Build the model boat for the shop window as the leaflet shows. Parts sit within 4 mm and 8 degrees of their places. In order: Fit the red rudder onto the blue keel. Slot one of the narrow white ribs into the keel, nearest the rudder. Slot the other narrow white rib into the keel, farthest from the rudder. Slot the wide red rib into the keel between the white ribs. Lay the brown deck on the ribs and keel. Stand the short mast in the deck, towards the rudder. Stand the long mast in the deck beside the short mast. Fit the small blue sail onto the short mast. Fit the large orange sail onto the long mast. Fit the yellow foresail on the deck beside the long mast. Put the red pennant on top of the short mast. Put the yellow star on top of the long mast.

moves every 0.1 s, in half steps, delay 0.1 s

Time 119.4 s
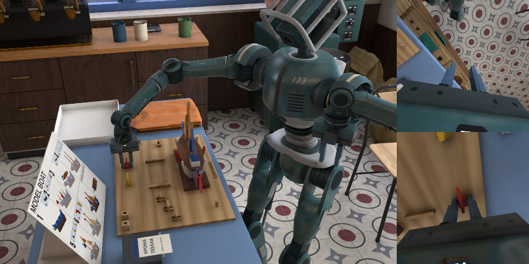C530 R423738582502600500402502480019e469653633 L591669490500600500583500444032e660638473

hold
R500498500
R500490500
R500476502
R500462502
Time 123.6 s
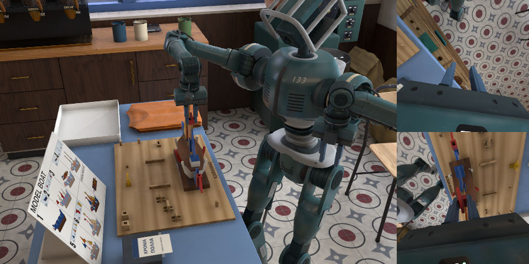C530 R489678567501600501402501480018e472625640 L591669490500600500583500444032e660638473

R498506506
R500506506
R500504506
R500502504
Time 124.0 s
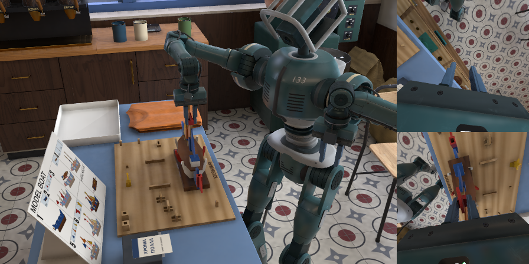C530 R488680569501600501402501480018e472626642 L591669490500600500583500444032e660638473

R500502500
R500504496
R501504492
R503504490
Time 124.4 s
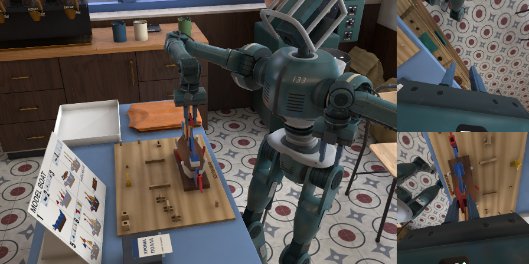C530 R488680569501600501402501480018e472627642 L591669490500600500583500444032e660638473

R503504492
R500504496
hold
hold
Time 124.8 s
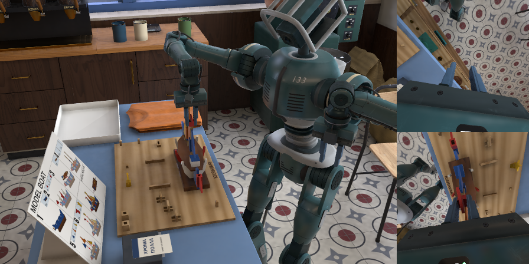C530 R489680567501600501402501480018e472626641 L591669490500600500583500444032e660638473

R500500500
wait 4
R500500500500500500520
hold
hold
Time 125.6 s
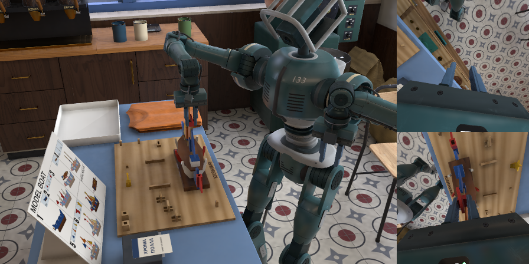C530 R489680567501600501402501480023e472626640 L591669490500600500583500444032e660638473

hold
hold
hold
R500494500
R500484500
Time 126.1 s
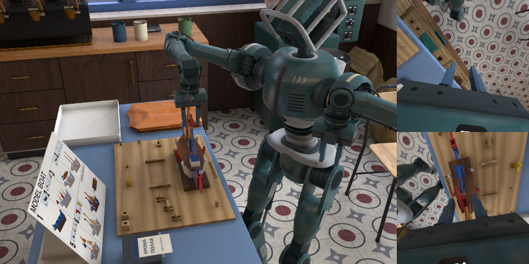C530 R489680567501600501402501480038e472626640 L591669490500600500583500444032e660638473

R500464500
R500438500
R490428497
R468436493
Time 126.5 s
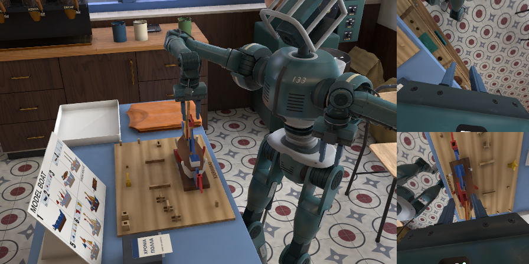C530 R489674567501600501402501480038e473624640 L591669490500600500583500444032e660638473

R447474488
R433528484
R425564484e492522495
R423574482
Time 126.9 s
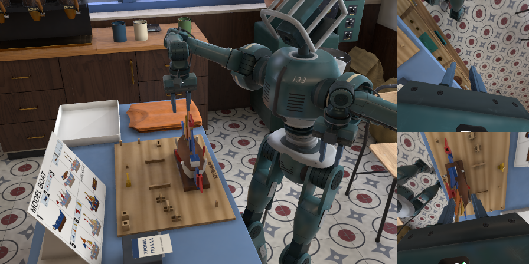C530 R478667565501600501402501480038e472623639 L591669490500600500583500444032e660638473

R425572482
R425572482498500502500
R423572482
R425572482
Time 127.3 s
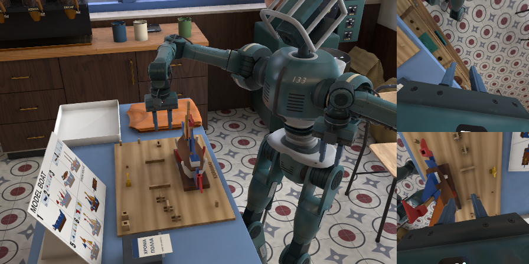C530 R462683561501600501402501480038e470629635 L591669490500600500583500444032e660638473

R425572482
R425572482
R423572482
R423572482
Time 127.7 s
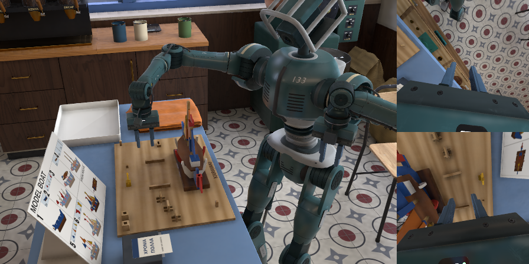C530 R445699557501600501402502480038e469636628 L591669490500600500583500444032e660638473

R431572482
R445572485
R463562489
R483544493
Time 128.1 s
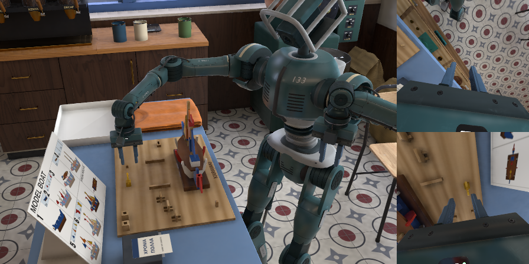C530 R431715554502600501402502480038e469645616 L591669490500600500583500444032e660638473

R494524498
R498510500
R500502500500500502500
hold
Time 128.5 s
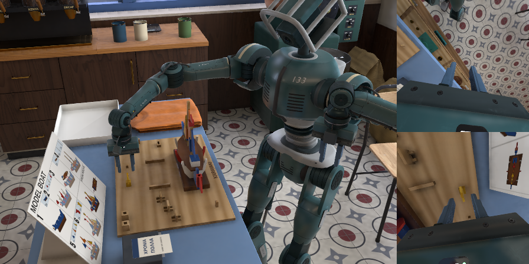C530 R428722553501600500402501480038e469649613 L591669490500600500583500444032e660638473

hold
R500510500
R502524498
R502538498
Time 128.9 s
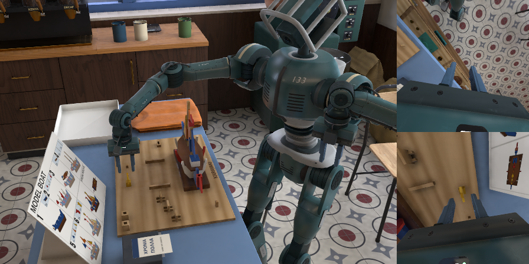C530 R428723553501600500402501480038e469649613 L591669490500600500583500444032e660638473

R502548500
R502548500
R502544498
R500534498
